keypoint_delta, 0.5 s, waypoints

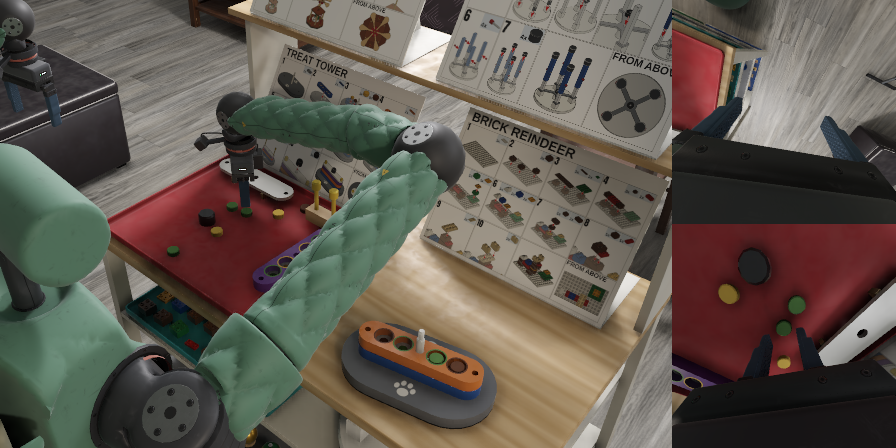R -195 932 1318, 0 100 0, -15 0 99, 34. L -639 763 1384, 0 100 0, -86 0 52, 110. Camera 989, 1 61 79, 100 -1 0

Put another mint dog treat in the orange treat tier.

R501531500500500501500500501 L500501501
